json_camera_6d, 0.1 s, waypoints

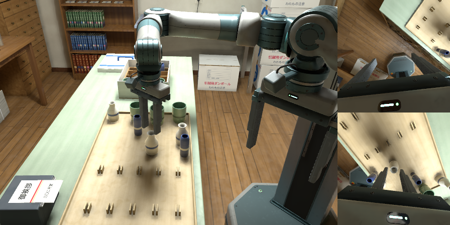R -59 48 905, 0 85 53, -75 -35 56, 45. L 232 92 563, 0 85 53, -68 -39 62, 128. Base. Camera 632, 0 -85 -53
{"right": {"position": [-0.059, 0.048, 0.905], "rotation": [-0.659, 0.395, -0.640, -0.752, -0.350, 0.558], "gripper": 0.045}, "left": {"position": [0.232, 0.092, 0.563], "rotation": [-0.733, 0.359, -0.577, -0.680, -0.388, 0.622], "gripper": 0.128}, "base": [0.000, 0.000, 0.000]}

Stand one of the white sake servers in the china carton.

{"right": {"position": [-0.059, 0.063, 0.915], "rotation": [-0.669, 0.392, -0.632, -0.744, -0.358, 0.565], "gripper": 0.045}, "left": {"position": [0.232, 0.093, 0.563], "rotation": [-0.733, 0.358, -0.578, -0.680, -0.389, 0.622], "gripper": 0.128}, "base": [0.000, 0.000, 0.000]}
